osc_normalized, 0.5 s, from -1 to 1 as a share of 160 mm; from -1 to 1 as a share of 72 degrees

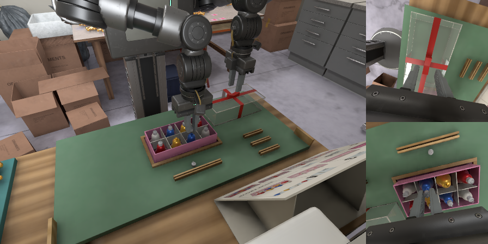R 526 -4 98, 0 0 -100, 3 -100 0, 13. L 413 226 135, 0 0 -100, 100 3 0, 36. Base. Camera 963 -211 540, -70 29 -66, 38 93 0

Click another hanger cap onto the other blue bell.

[-0.001, 0.008, -0.004, 0.000, 0.000, 0.000, 1.00, -0.002, 0.006, -0.001, -0.002, 0.001, 0.003, 0.34, 0.000, 0.000, 0.000]
